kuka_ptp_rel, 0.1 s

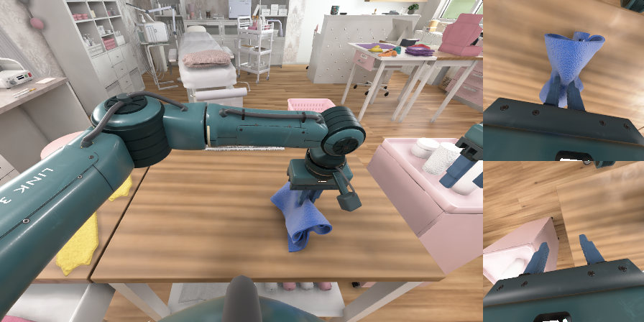R joints 76 81 -59 101 -89 108 -161, 391 -460 989, 0 0 -100, 1 100 0, 60. L joints 94 -11 -94 77 86 -85 89, 408 -154 910, 16 -1 -99, 0 100 -2, 14. Torso joints 337. Base. Head 0 40. Camera 114 0 1275, 77 0 -64, 0 -100 0

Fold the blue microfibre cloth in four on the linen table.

R: PTP_REL {A1 0.08, A2 -0.10, A3 0.03, A4 -0.14, A5 -0.01, A6 0.13, A7 -0.05}
L: PTP_REL {A1 0.82, A2 2.08, A3 0.90, A4 2.34, A5 0.61, A6 -0.90, A7 0.17}
L: GRIP(7.8)
